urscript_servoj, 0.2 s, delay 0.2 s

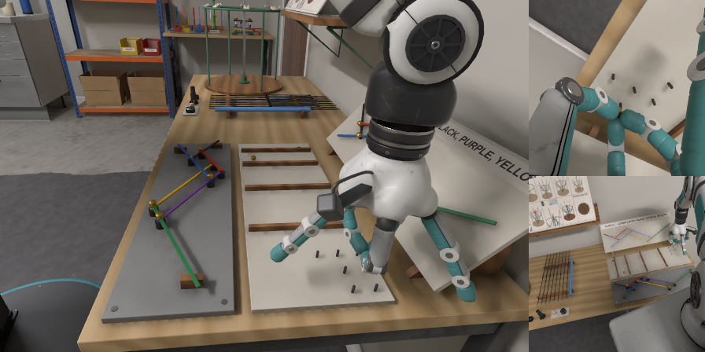R joints 32 74 56 0 49 -90, 645 -359 44, 0 0 -100, 52 85 0, 5, tips 0 -10 133, 107 -34 135, 7 8 133, -7 8 133, -103 -34 137. Torso joints 734. Camera 425 -589 320, 29 82 -49, 95 -31 4
servoj([0.5505, 1.2993, 0.9773, -0.0021, 0.8582, -1.5691])
rq_move(247)
set_thumb([0.000, -0.010, 0.133])
set_index([0.107, -0.034, 0.135])
set_middle([0.007, 0.008, 0.133])
set_ring([-0.007, 0.008, 0.133])
set_little([-0.103, -0.034, 0.137])
set_torso([0.734])

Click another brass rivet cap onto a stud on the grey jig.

servoj([0.4994, 1.0349, 1.4747, -0.0047, 0.6313, -1.7079])
rq_move(255)
set_thumb([0.000, -0.008, 0.131])
set_index([0.108, -0.035, 0.134])
set_middle([0.003, 0.007, 0.131])
set_ring([-0.005, 0.006, 0.131])
set_little([-0.103, -0.034, 0.138])
